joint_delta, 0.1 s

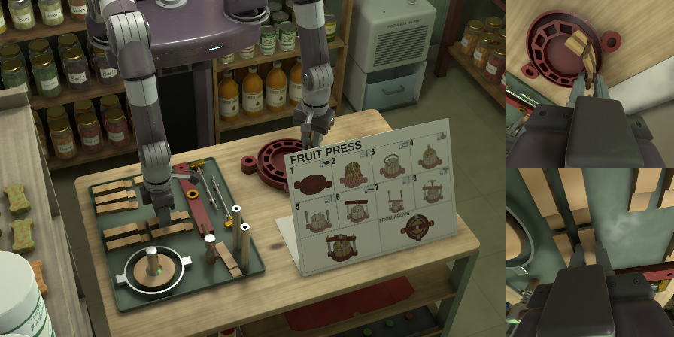R joints -1 57 25 74 1 25 89, 501 -178 901, 0 1 -100, -100 -2 0, 23. L joints 7 46 9 103 0 23 127, 459 236 994, -1 0 -100, 73 68 0, 20. Torso joints 858. Base. Camera 1648 -334 2173, -68 23 -69, 32 95 1

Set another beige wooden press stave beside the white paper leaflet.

R499498500502500501501477 L500494498502500506500500
